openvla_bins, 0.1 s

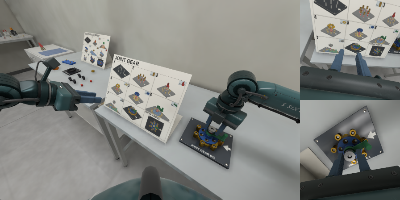R 251 115 433, 0 76 65, 62 51 -60, 33. L -206 -9 404, 55 5 83, 74 43 -52, 32. Base. Camera 1295, 0 -77 -64

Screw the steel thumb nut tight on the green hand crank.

128 128 128 128 94 99 76 128 128 128 128 128 128 74 128 128 128
